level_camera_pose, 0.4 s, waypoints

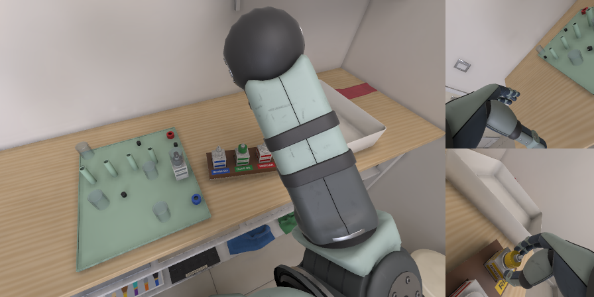R 216 499 468, 0 100 0, 96 0 27, 35, tips 12 15 104, 20 63 106, 5 63 105, -8 34 55. L -493 395 83, 0 100 0, 54 0 -84, 81, tips 13 10 103, 18 -89 104, 3 -89 105, -11 -90 102. Base. Head -33 48. Camera 599, 0 75 66, 100 0 0
R554625367500600500596500527035t500500500i500500500m500500500r500500500 L377599271500600500554500416081t500500500i500500500m500500500r500500500 B500500500 E500500

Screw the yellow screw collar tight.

R554625367500600500595500533036m500501500
